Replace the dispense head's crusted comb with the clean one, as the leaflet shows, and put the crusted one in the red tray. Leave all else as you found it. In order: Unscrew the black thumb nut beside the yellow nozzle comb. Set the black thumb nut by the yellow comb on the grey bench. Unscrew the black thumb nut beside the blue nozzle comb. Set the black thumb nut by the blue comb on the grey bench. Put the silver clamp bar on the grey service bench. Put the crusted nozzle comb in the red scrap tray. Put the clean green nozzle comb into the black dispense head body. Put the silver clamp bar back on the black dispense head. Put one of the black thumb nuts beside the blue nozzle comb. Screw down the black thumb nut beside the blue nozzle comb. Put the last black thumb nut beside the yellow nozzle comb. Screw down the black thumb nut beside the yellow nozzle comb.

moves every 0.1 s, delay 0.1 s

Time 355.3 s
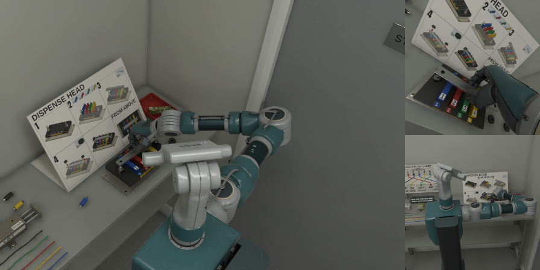C546 R484807514495600500421496561018t515531624i523564625m506564625r490542556l478542551e586740487

hold
hold
hold
R500499497500498500500
R499496496500496500500
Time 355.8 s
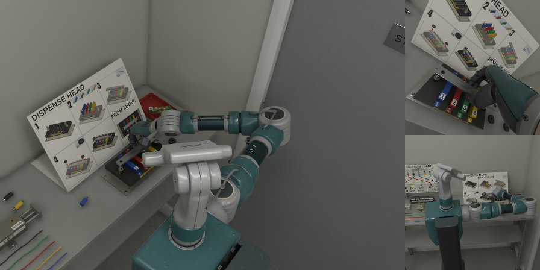C546 R484807514496600500421496561018t515531624i523564625m506564625r490542556l478542551e585740487

R499496496
R499497496t501525491i499489497r500501500
R499500496
R499503497
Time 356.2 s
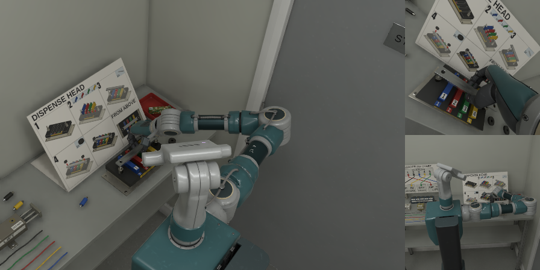C546 R483806513496600500419497559018t515531624i523564625m506564625r490543556l478542551e585740487

R499503499
R500502500
R501501498
R502501497
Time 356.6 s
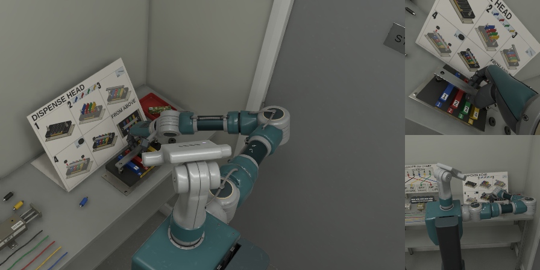C546 R483808513496600500419497559018t515531624i523564625m506564625r490543556l478542551e585740487

R501501497
R500502499
R500502499
R500502499
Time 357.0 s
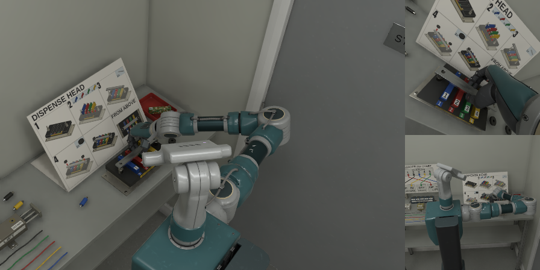C546 R483809513496600500419497559018t515531624i523564625m506564625r490543556l478542551e585740487

hold
hold
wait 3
R500502498500500501500
R501504498499499502500
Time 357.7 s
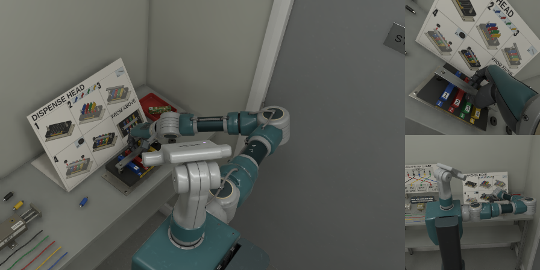C546 R483809513496600500419496559018t515531624i523564625m506564625r490543556l478542551e585740487

R501505499
R500504500
hold
R499501499
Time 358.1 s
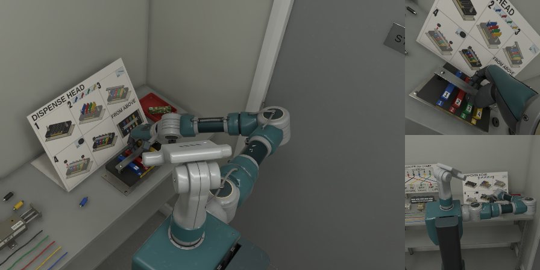C546 R483812513494600499419496558018t515531624i523564625m506564625r490543556l478542551e585740488

R501501497
R503501495
hold
R501500498
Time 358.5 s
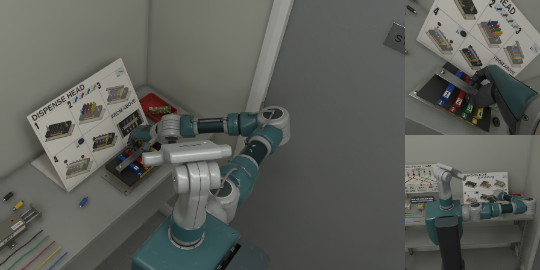C546 R483812512494600499419496558018t515531624i523565625m506564625r490543556l478542551e585740487

R500500499t501523492i499487496m499487494
R499501499
hold
R500501499
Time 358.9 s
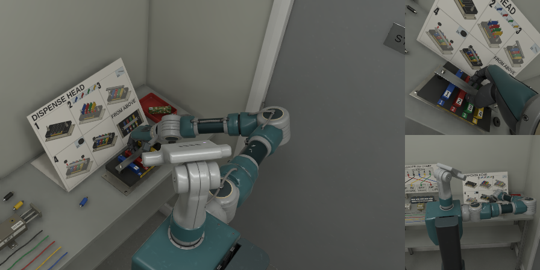C546 R483812512494600499419496558018t515530625i524564625m505563625r490543556l478542551e585740488

Rt502525490i499489496m500489495
hold
hold
R501501498t500513496i499494498m500494498
Rt500500501i499500500m500499500
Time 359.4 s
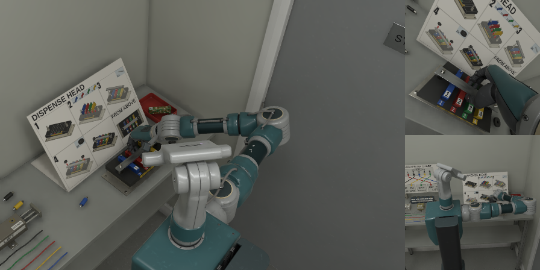C546 R483812513494600499419496558018t516530624i524564625m505563624r490543556l478542551e585740488

Rt500499500i500501500m500501500
Rt500499500i500501500m500502500
Rt500499499i500502500m500502500
Rt500498499i500503500m500503500
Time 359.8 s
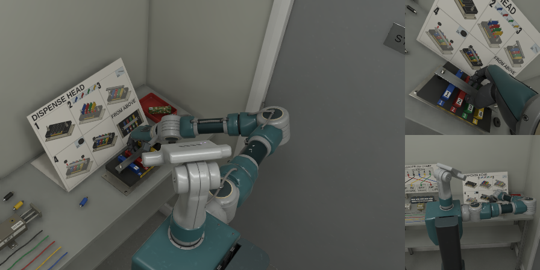C546 R483813512494600499419495558022t516528625i524566625m505565624r490543556l478542551e585740487

Rt500494500i500507500m500508501r500499504l500499503
Ri500508500m500509501
Ri500508501m501509502r500497504l501498506
Ri500503501m501507502r500499505l500499504
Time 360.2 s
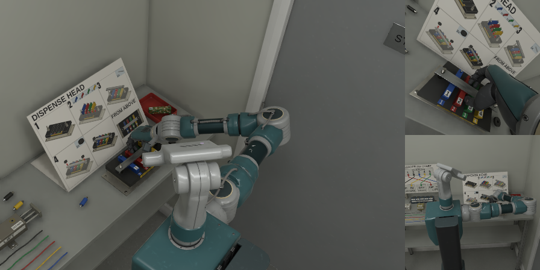C546 R483813512494600499419496558034t515523624i524573625m505571624r490542559l478541553e585740487

Ri500498500m501506502r500499505l500500503
Ri500497500r500500504l500500502
R499501499i500497500
hold
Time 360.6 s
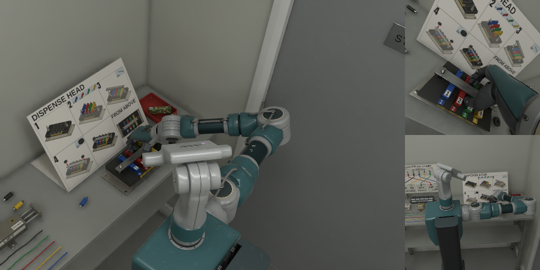C546 R483812512494600499419495558036t515522625i524573625m506574625r490540565l478540558e585740487

R500497499r500500501l501500501
R500489498m500496500
R502482498502501502500
R506480498505502505500m500495499
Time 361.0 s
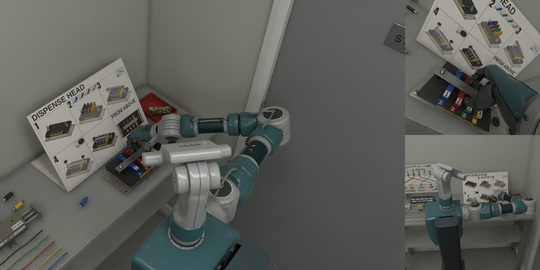C546 R483810512494600499419495558036t515522625i524571626m506575626r490540566l479540559e586740487

R510481498508502508500
R511483499510502510500
R510486499510502511500
R509489498509502510500
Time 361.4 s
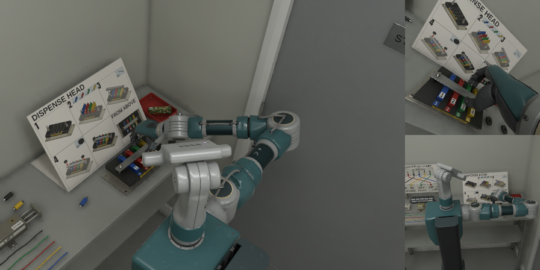C546 R486803513482598511422479559035t515522625i524571626m506571625r490540566l479540559e595740480

R507491498507502508500
R505494498504501505500e511509488
R502496499502500503500
R501498499501500501500
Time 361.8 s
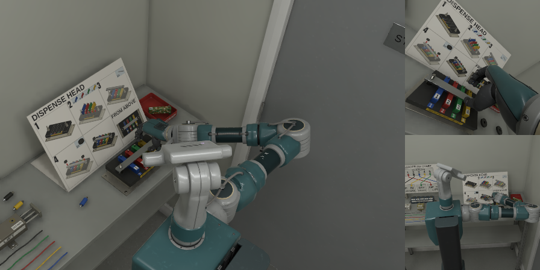C546 R489799513473594519426467558035t515522625i524571626m506571625r490540566l479540559e600742476

hold
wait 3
Ri500502500
Rt499492501i498510502m499492496
Rt500480501i496522501m499476477
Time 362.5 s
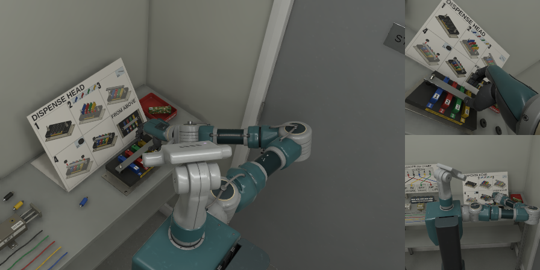C546 R489799513473594520426466558035t515521625i524573626m506571625r490540566l479540559e600742476

Rt500472499i495528498m499475462
Rt500475497i494523496m501485462
Ri495512497m501495477
Rm501498490
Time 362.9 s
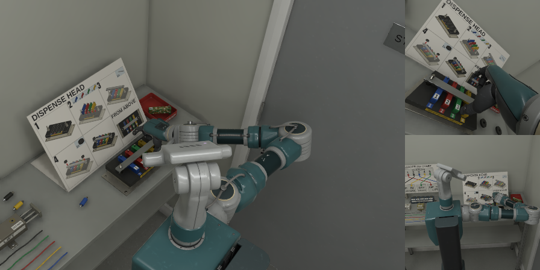C546 R489799513473594520426466558067t515492624i517604624m506544583r490540566l479540559e600742476

Rm501499494
Rm500500496
R501500501501500499500t500509502i499491502
R506500509501501496500t500515502i499485502
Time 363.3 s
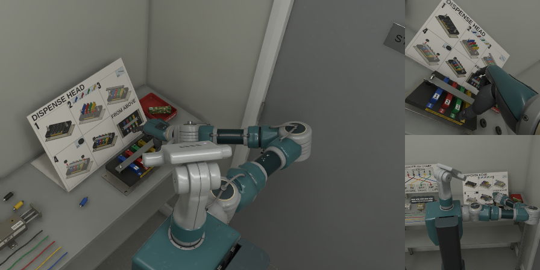C546 R489799513473594520426466558070t515489623i515605624m506543575r490540566l479540559e600742476

R513500519501501491500t500516501i500484501
R521501531502501486500t500511500i500489500
R527502539502502482500t500510500i500490500
R529502543502502480500t500512500i500489500
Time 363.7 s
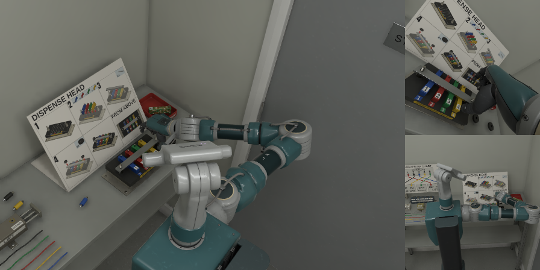C546 R496800523487597523423476559043t515506624i515586625m506543575r490540566l479540559e599740477

R528504542502502480500t501508500i501494500m500500499r500500499
R527513540503502481500t500500499i500499500r499500500
R524524535503502484500t500502500i500498500r499500500
R515535522502502489500t500506499i500491499r500500499
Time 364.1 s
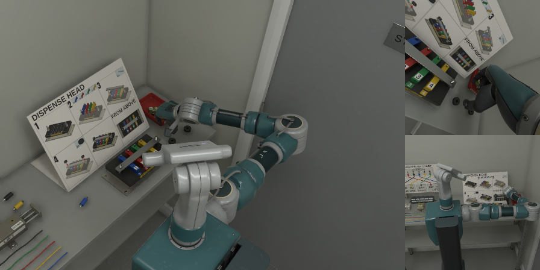C546 R508804541514596525420496560032t515514624i515579626m506543574r490540566l479540559e594739481

R507539509t501517498i502481497m500500497r500500497l500500498
R501532501t500501500i500499500m500500501r501500500l500500501
R501520499i499507501r500500501
R500509498i499510501l500500501
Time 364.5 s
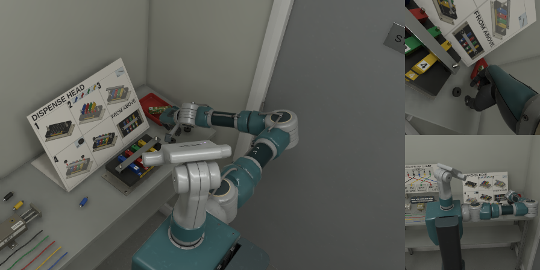C546 R511818546521594526421501561019t515522624i516569625m506543573r490540565l479539559e590740484

hold
hold
Rt500499500
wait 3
R501510497
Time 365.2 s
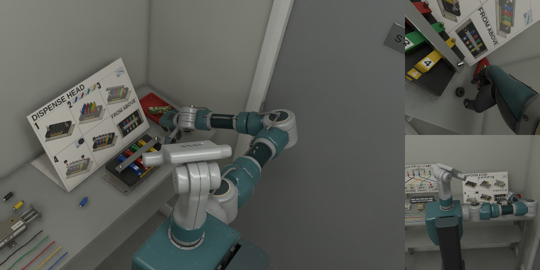C546 R511819546521594526421500561027t515517624i515576625m506543575r490540566l478540559e589740484

R501521497
R501524497499500499500
R500518498
R501510498
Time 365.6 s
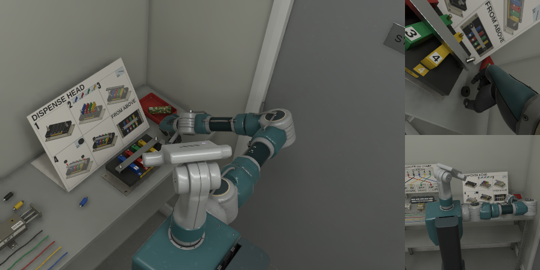C546 R512827545521594525421501561028t515517624i515576625m506543575r490540566l478540559e587741486

hold
hold
R500499498
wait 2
Rt500505500i500496500
hold
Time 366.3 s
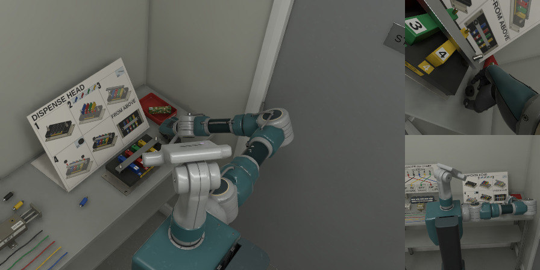C546 R512829545521594525421501561027t515517624i515576625m506543575r490540566l478540559e586741487

Rt500505500i500496500
Rt500504500i500496500
Rt500504500i500496500
Rt500504500i500496500
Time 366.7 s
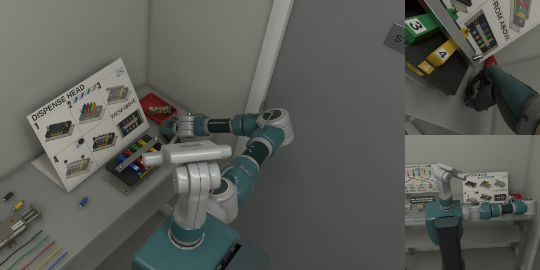C546 R512829545521594525421502561019t515523624i515571625m506543575r490540566l478540559e586741487

Rt500504500i500496500
Rt500504500i500496500
Rt500504500i500496500
Rt500503499i500497499
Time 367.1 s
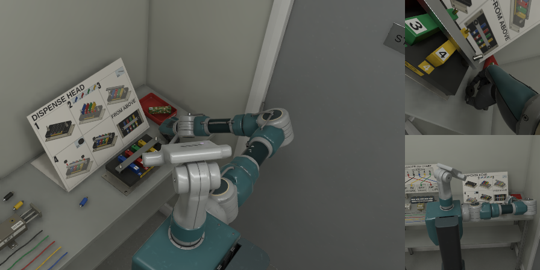C546 R512829545521594525421501561013t515527625i515567626m506543575r490540566l478540559e586741487

Rt501510497i501490497m500500498r500500498l501500499
Rt501517495i502483495m500500497r500500497l501500497
Rt502519494i503482494m500500497r500500497
Rt502519494i503481494m500500497r500500497l501500497
Rm500500497r500500497
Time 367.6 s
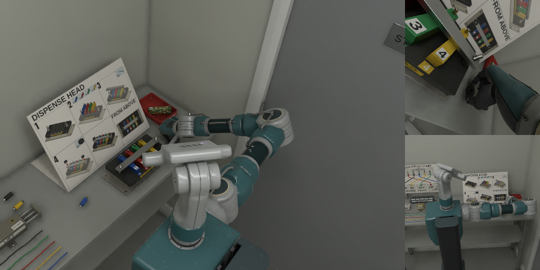C546 R512829545521594525421501561011t515529624i516566625m506543572r490540563l479540557e586741487

Rm500500497l500500498
Rm500500497r500501497l500500498
hold
Rm500500497r500501497l500501498
hold
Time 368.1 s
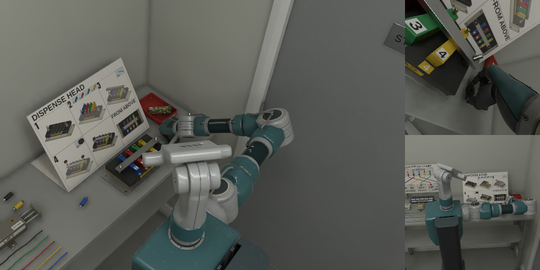C546 R512829545521594525421501561011t515529624i516566625m506543567r490541558l479540553e586741487

R500493498m500500497r500501498l500501498
R500483498
R500469498
R501457499m500501499r499502499l500501499
